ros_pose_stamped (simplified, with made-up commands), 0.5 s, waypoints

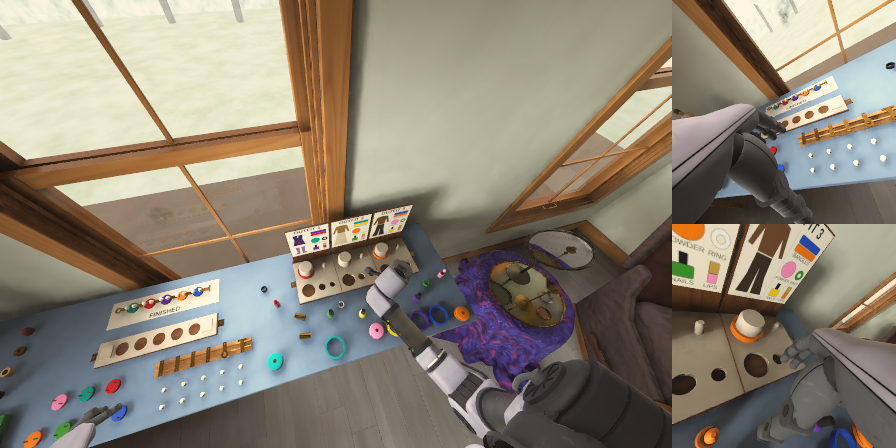R 369 -418 89, 0 0 -100, 30 -95 0, 83, tips 15 -2 124, 25 95 125, 5 96 126, -11 40 66, -27 37 59. L 430 400 239, 0 0 -100, -100 0 0, 96, tips 15 12 123, 26 -105 124, 5 -106 125, -16 -106 122, -40 -102 103. Base. Camera 219 -43 908, 47 -35 -81, -59 -81 0
right_pose: {position: {x: 0.3694, y: -0.4184, z: 0.0889}, orientation: {x: 0.988, y: 0.154, z: -0.001, w: 0.002}}
right_gripper: {position: 0.0825}
right_thumb: {thumb_x: 0.0151, thumb_y: -0.0021, thumb_z: 0.1244}
right_index: {index_x: 0.0249, index_y: 0.0950, index_z: 0.1254}
right_middle: {middle_x: 0.0050, middle_y: 0.0958, middle_z: 0.1256}
right_ring: {ring_x: -0.0113, ring_y: 0.0402, ring_z: 0.0657}
right_little: {little_x: -0.0270, little_y: 0.0375, little_z: 0.0594}
left_pose: {position: {x: 0.4302, y: 0.3996, z: 0.2389}, orientation: {x: 0.707, y: -0.707, z: 0.000, w: 0.001}}
left_gripper: {position: 0.0960}
left_thumb: {thumb_x: 0.0150, thumb_y: 0.0120, thumb_z: 0.1231}
left_index: {index_x: 0.0259, index_y: -0.1054, index_z: 0.1244}
left_middle: {middle_x: 0.0050, middle_y: -0.1062, middle_z: 0.1253}
left_ring: {ring_x: -0.0161, ring_y: -0.1063, ring_z: 0.1217}
left_little: {little_x: -0.0397, little_y: -0.1020, little_z: 0.1032}
base: {forward: 0.0000, left: 0.0000, turn_left: 0.000}

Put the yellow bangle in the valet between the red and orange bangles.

right_pose: {position: {x: 0.2430, y: -0.3412, z: 0.0469}, orientation: {x: 0.969, y: 0.249, z: 0.001, w: 0.002}}
right_thumb: {thumb_x: 0.0150, thumb_y: -0.0018, thumb_z: 0.1244}
right_index: {index_x: 0.0253, index_y: 0.0952, index_z: 0.1254}
right_middle: {middle_x: 0.0050, middle_y: 0.0960, middle_z: 0.1256}
right_ring: {ring_x: -0.0115, ring_y: 0.0402, ring_z: 0.0652}
right_little: {little_x: -0.0273, little_y: 0.0376, little_z: 0.0591}
left_pose: {position: {x: 0.4299, y: 0.3999, z: 0.2389}, orientation: {x: 0.707, y: -0.707, z: 0.000, w: 0.000}}
